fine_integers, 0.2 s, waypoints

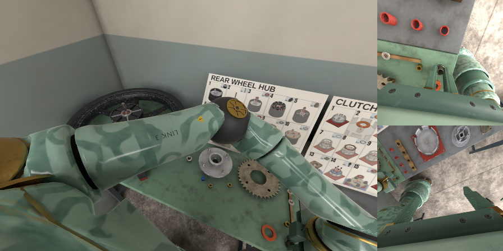R 313 -477 341, 1 1 -100, 1 -100 -1, 110. L 353 -164 22, 0 0 -100, -98 -18 0, 15. Base. Head 35 45. Camera 151 46 530, 58 41 -71, 57 -82 0
31342,-47701,34105,-31360,-104,-144,11000,35271,-16352,2170,24115,-20078,42,1535,0,0,0,6096,7846

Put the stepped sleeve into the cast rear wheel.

31344,-47706,34094,-31359,-105,-141,11000,35198,-16357,2137,24110,-20084,43,895,2,-11,0,6069,7856
